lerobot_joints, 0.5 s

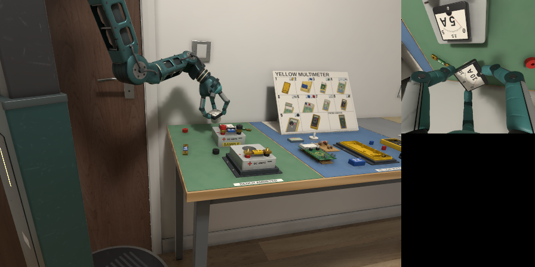R joints 0 11 90 -44 -74 -93, 543 -80 96, 37 -6 -93, -20 97 -14, 60, tips 0 -37 152, 33 19 152, -34 20 152. Torso joints 779. Base. Camera -276 -637 352, 74 58 -34, 62 -78 3
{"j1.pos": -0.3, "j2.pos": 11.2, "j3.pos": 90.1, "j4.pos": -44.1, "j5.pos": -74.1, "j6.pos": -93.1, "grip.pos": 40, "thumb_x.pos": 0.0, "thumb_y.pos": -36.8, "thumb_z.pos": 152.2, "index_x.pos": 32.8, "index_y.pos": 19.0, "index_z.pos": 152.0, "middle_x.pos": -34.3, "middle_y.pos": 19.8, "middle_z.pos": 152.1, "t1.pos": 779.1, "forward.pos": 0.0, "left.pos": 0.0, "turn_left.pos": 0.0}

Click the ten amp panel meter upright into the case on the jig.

{"j1.pos": 2.8, "j2.pos": 9.0, "j3.pos": 96.3, "j4.pos": -42.4, "j5.pos": -90.3, "j6.pos": -58.3, "grip.pos": 30, "thumb_x.pos": 0.0, "thumb_y.pos": -11.4, "thumb_z.pos": 142.8, "index_x.pos": 3.5, "index_y.pos": 2.3, "index_z.pos": 139.1, "middle_x.pos": -3.7, "middle_y.pos": 2.0, "middle_z.pos": 138.5, "t1.pos": 779.2, "forward.pos": 0.0, "left.pos": 0.0, "turn_left.pos": 0.0}
